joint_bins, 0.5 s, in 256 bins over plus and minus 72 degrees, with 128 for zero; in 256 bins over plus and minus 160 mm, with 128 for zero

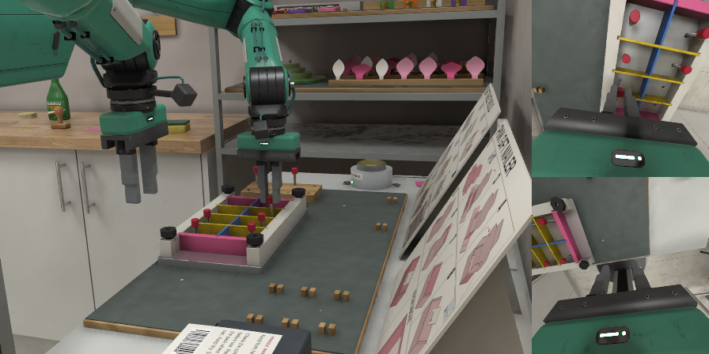R joints 88 25 -114 129 -108 72 -73, 361 -60 999, 0 0 -100, 0 -100 0, 40. L joints 70 51 -102 114 66 -70 -21, 466 228 911, 0 -2 -100, -100 0 0, 13. Torso joints 789. Base. Camera 800 -799 1231, -31 92 -25, 95 31 -4

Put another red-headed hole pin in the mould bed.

128 128 128 128 128 128 128 92 125 127 128 125 126 131 127 23 128 128 128 128
